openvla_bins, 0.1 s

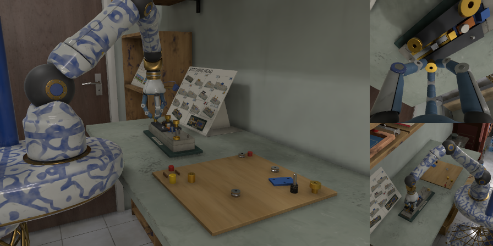R -121 -32 1214, 1 97 25, -66 20 -72, 20, tips 0 -18 146, 15 9 146, -16 9 146. Base. Camera 351, -1 -97 -24

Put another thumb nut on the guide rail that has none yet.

128 128 128 128 128 128 9 128 128 128 128 128 128 128 128 128 128 128 128
